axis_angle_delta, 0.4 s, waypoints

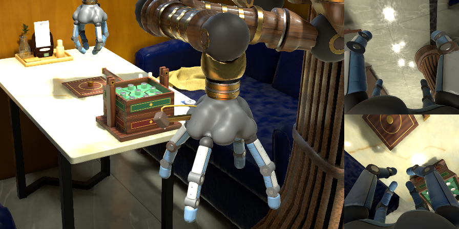R 630 -678 241, 2 -1 -100, -43 90 -2, 43, tips 0 -32 179, 32 0 179, 0 31 179, -32 0 179. L 489 642 360, 0 0 -100, 77 -64 0, 195, tips 0 110 179, 110 0 179, 0 -110 179, -110 0 179. Base. Camera 769 1531 895, -19 -90 -39, -98 20 2

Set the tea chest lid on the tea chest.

right position: -0.3 -11.9 -10.9; rotation: -0.26 -0.20 -0.94 4.5; gripper: 4.4; thumb: 0.0 0.0 0.0; index: 0.0 0.0 0.0; middle: 0.0 0.0 0.0; ring: 0.0 0.0 0.0
left position: 0.0 0.0 -0.1; rotation: -0.40 0.89 0.22 0.1
base: 0.0 0.0 0.0
